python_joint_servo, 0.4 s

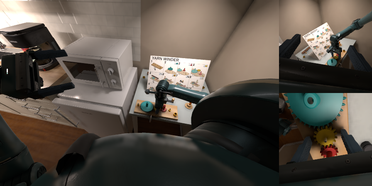R joints 12 54 -33 111 -129 88 -16, 359 -314 856, 0 -1 -100, 78 -62 1, 68. L joints 35 10 -1 113 97 -89 126, 413 51 1260, -2 -100 -7, -92 4 -38, 110. Torso joints 496. Base. Head -28 49. Camera 99 -36 1421, 59 -31 -75, -46 -89 0
right.servo_j([0.205, 0.946, -0.570, 1.932, -2.258, 1.534, -0.275])
right.gripper.move(0.068)
left.servo_j([0.609, 0.171, -0.020, 1.980, 1.700, -1.554, 2.193])
left.gripper.move(0.110)
torso.move(0.496)
base.move(0.000, 0.000, 0.000)
head.move(-0.480, 0.849)

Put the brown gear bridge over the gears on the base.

right.servo_j([0.274, 1.004, -0.512, 2.038, -2.147, 1.659, -0.228])
right.gripper.move(0.064)
